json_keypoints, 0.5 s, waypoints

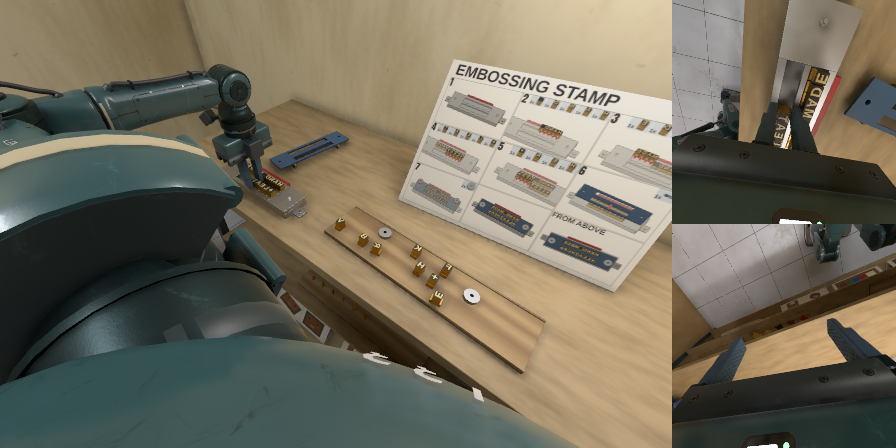R 260 -404 257, 0 0 -100, 0 100 0, 110. L 275 583 39, 0 0 -100, 99 16 0, 19. Base. Head 49 47. Camera 81 61 443, 45 52 -73, 76 -65 0
{"right": {"points": [259.9, -404.4, 376.9, 259.9, -469.4, 256.9, 259.9, -339.4, 256.9]}, "left": {"points": [275.5, 583.3, 159.1, 294.2, 586.2, 39.1, 255.8, 580.0, 39.2]}, "base": [0.0, 0.0, 0.000], "head": [0.861, 0.817]}

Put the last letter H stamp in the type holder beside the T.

{"left": {"points": [277.5, 577.3, 182.1, 296.2, 579.9, 62.0, 257.8, 573.7, 62.1]}, "base": [-0.1, 0.1, 0.000]}
